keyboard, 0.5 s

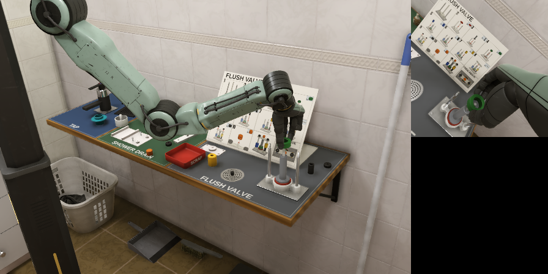R 218 612 1119, 2 100 2, 48 -3 88, 36, tips 20 26 149, 31 82 150, 8 82 150, -14 52 68. Base. Camera 802, -3 47 88, 100 6 0

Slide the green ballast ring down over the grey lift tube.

> f38 x14
